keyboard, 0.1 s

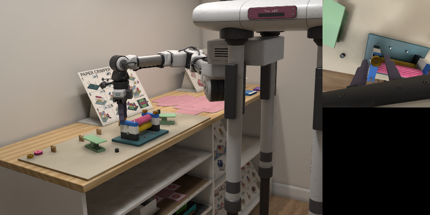R -178 401 1531, 0 100 0, 15 0 99, 37. Base. Camera 1381, -1 23 97, 100 4 0

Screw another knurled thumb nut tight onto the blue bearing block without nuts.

> q13
